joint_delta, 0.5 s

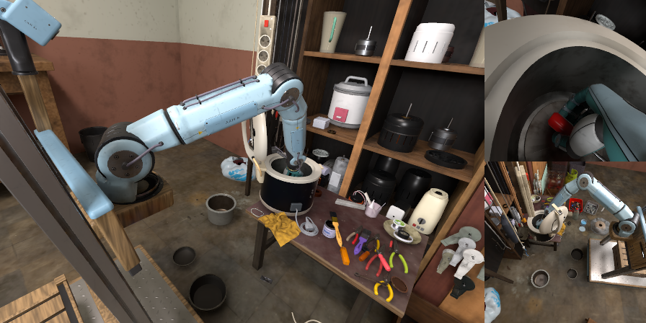R joints 26 64 23 88 16 7 -41, 952 -116 468, -15 16 -97, 98 16 -13, 20, tips 16 28 124, 21 65 125, 4 61 125, -12 58 122, -27 59 109. Torso joints 360. Camera 84 -601 1078, 66 59 -46, 69 -72 7

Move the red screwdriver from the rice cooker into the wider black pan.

R484459481505508536522483t501518495i499489497m500495498r500497499l500501500
